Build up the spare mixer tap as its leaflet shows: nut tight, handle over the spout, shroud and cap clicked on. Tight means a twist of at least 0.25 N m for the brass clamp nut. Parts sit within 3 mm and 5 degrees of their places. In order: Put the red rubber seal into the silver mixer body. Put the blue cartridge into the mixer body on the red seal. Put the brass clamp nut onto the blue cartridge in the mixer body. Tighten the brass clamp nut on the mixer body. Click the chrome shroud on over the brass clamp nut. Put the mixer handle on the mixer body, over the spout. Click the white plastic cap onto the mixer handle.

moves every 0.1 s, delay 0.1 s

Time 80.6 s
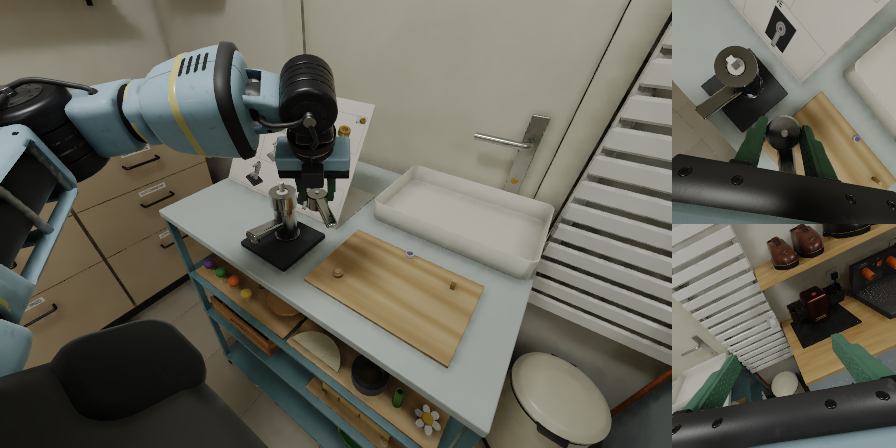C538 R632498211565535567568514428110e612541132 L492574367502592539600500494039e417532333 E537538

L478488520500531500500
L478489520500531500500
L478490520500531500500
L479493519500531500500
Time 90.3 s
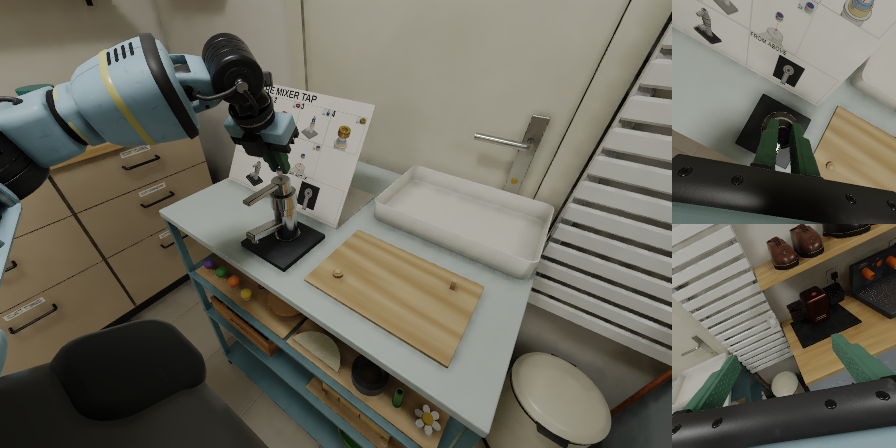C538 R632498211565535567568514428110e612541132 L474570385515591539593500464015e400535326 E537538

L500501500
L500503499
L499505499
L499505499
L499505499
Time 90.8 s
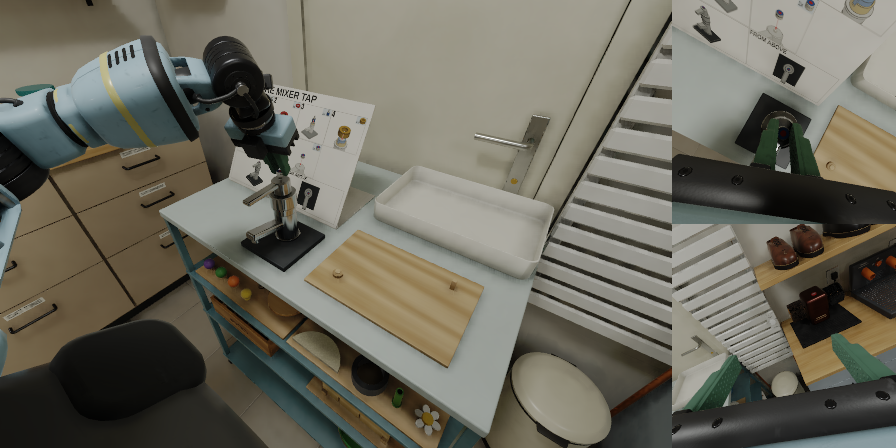C538 R632498211565535567568514428110e612541132 L474571384515591539593500464015e399536326 E537538

L500505500
L500505501
L500505501
L500505501
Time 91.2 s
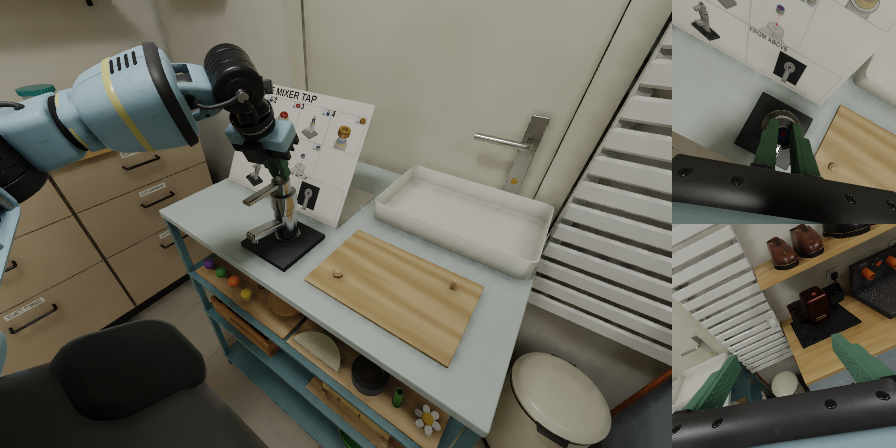C538 R632498211565535567568514428110e612541132 L474573384515591540593500464015e399536326 E537538

L500507501500500500500
L500508501
hold
hold
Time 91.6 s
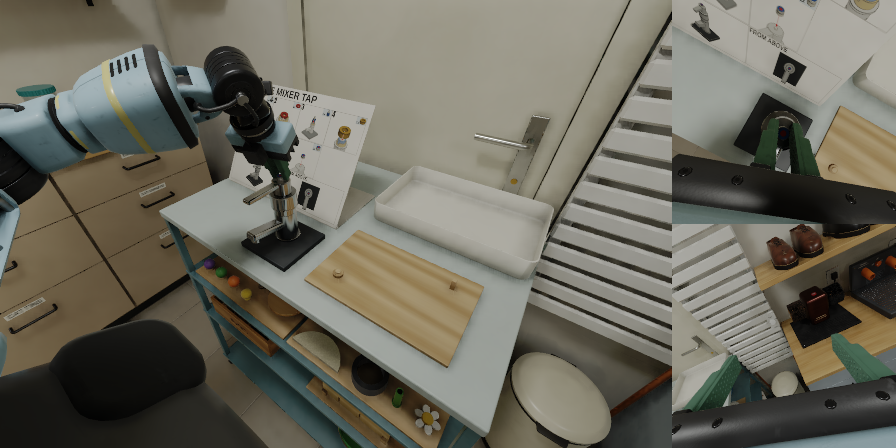C538 R632498211565535567568514428110e612542132 L474573385516590541593500464015e399537326 E537538

L500505500
L500503500
L500501499
L500500499
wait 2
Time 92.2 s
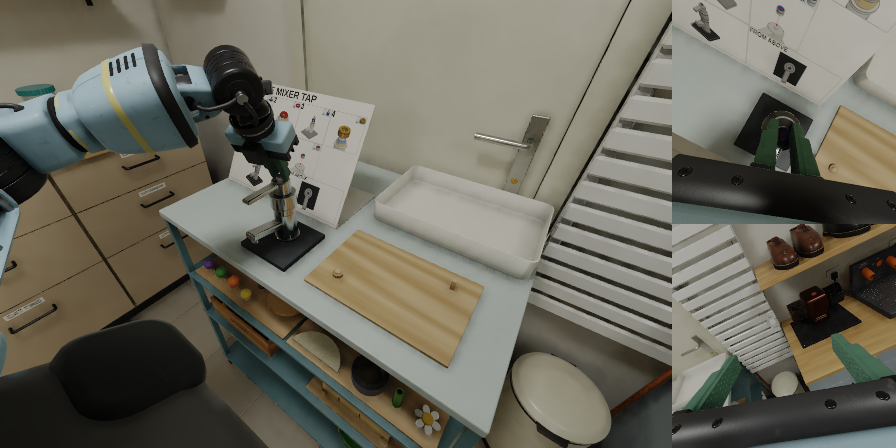C538 R632498211565535567568514428110e612541132 L474573384515590540593500464015e399537326 E537538

L500500499500500500515
L500500499500500500510
L500499500
hold
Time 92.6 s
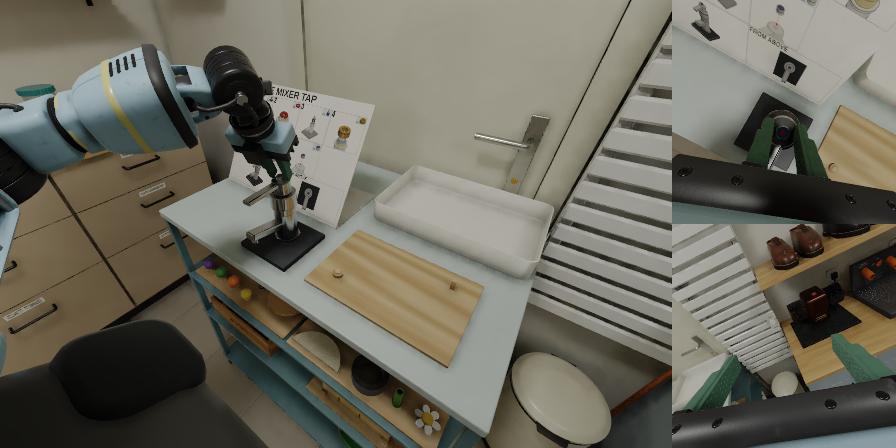C538 R632498211565535567568514428110e612541132 L474573384515590540593500464025e399537326 E537538

L500494499499500500506
L499485495
L497474487500500500540
L494467475500500500540
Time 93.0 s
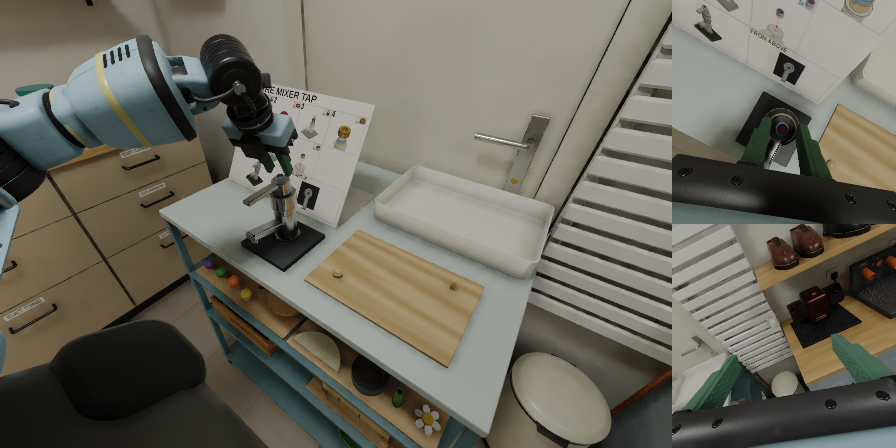C538 R632498211565535567568514428110e612541132 L473569382515591539593500464038e399536326 E537538

L492465466500500500535
L492468462
L492474466
L494481473
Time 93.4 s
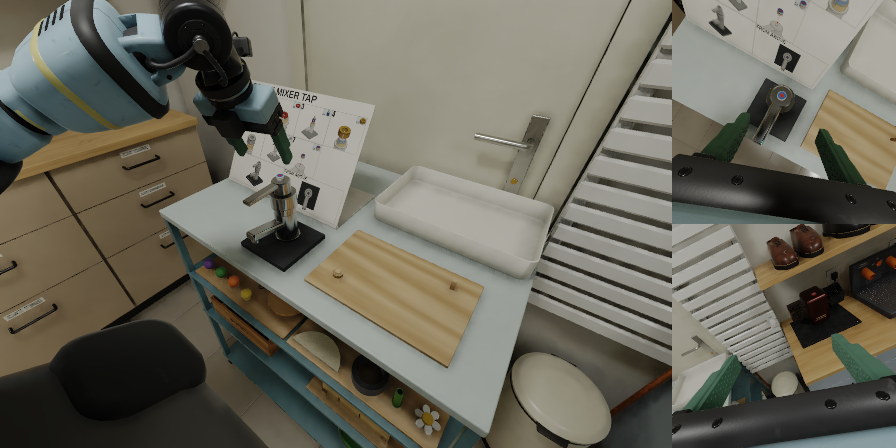C538 R632498211565535567568514428110e612541132 L470555368515590540593500464080e395534323 E537538

L496489483
L498496493
hold
hold
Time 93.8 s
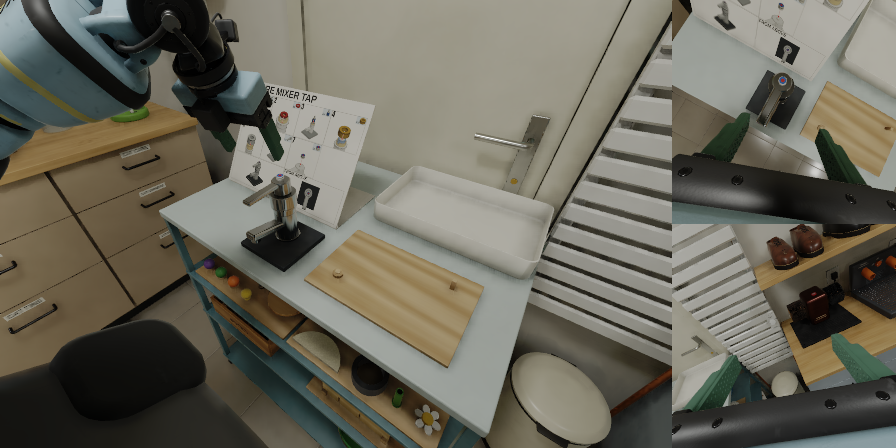C538 R632498211565535567568514428110e612541132 L468551362515590540593500464080e393533321 E537538

hold
hold
hold
hold
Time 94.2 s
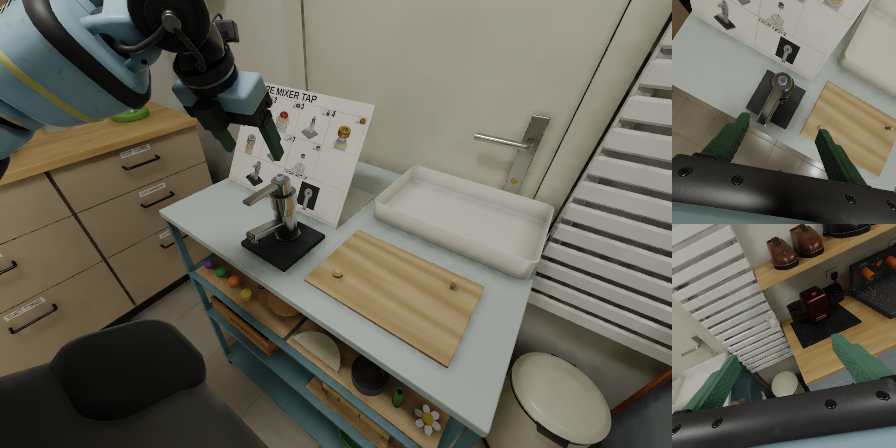C538 R632498211565535567568514428110e612541132 L468551362515591540593500464080e393533322 E537538

hold
hold
hold
hold
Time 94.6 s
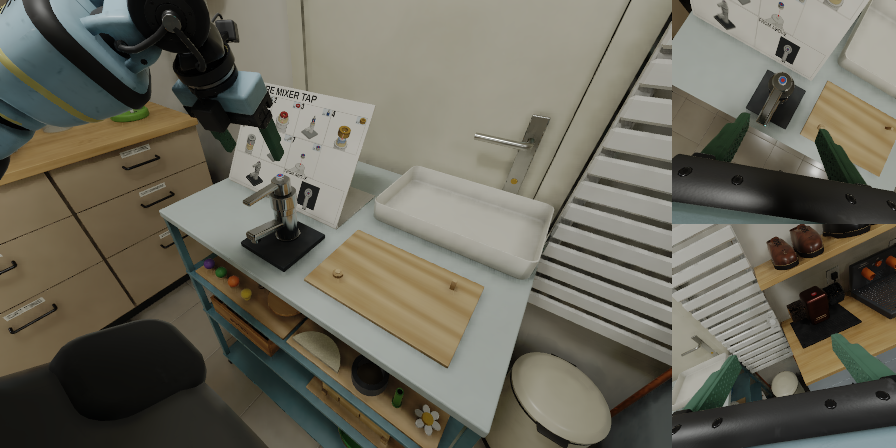C538 R632498211565535567568514428110e612541132 L468551362515591540593500464080e393533322 E537538

done
